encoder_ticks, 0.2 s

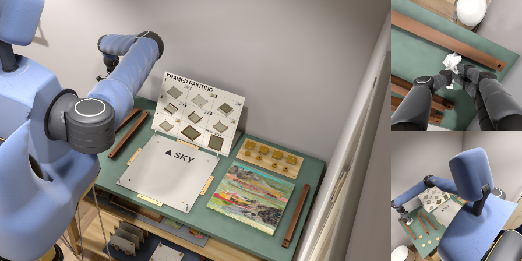R joints 83 -9 -121 58 -61 9 142, 818 206 40, 0 0 -100, 94 33 0, 0, tips 0 -10 177, 15 4 179, -15 5 179. Torso joints 928. Base. Camera -647 -852 1571, 66 27 -70, 42 -91 5
2994,1949,675,2714,1353,2147,3663,0,0,-10,177,15,4,179,-15,5,179,928,0,0,2048

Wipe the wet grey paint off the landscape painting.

3011,1960,689,2738,1340,2145,3671,0,0,11,167,15,-12,170,-15,-12,170,928,0,0,2048
